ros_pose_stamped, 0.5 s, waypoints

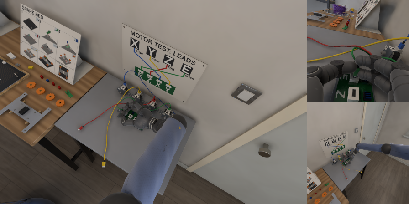R 878 -286 40, 13 93 -34, 98 -8 16, 0, tips 0 -14 160, 15 4 159, -15 10 162. Base. Camera 493 -522 838, 54 12 -83, 43 -89 15
pose: {position: {x: 0.8785, y: -0.2859, z: 0.0405}, orientation: {x: -0.569, y: -0.589, z: -0.464, w: 0.338}}
gripper: {position: 0.0000}
thumb: {thumb_x: 0.0000, thumb_y: -0.0137, thumb_z: 0.1596}
index: {index_x: 0.0152, index_y: 0.0042, index_z: 0.1595}
middle: {middle_x: -0.0152, middle_y: 0.0098, middle_z: 0.1616}
base: {forward: 0.0000, left: 0.0000, turn_left: 0.000}

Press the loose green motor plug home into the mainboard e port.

pose: {position: {x: 0.8741, y: -0.2871, z: 0.0290}, orientation: {x: -0.552, y: -0.573, z: -0.490, w: 0.356}}
thumb: {thumb_x: 0.0000, thumb_y: 0.0061, thumb_z: 0.1457}
index: {index_x: 0.0152, index_y: -0.0106, index_z: 0.1507}
middle: {middle_x: -0.0152, middle_y: -0.0081, middle_z: 0.1506}
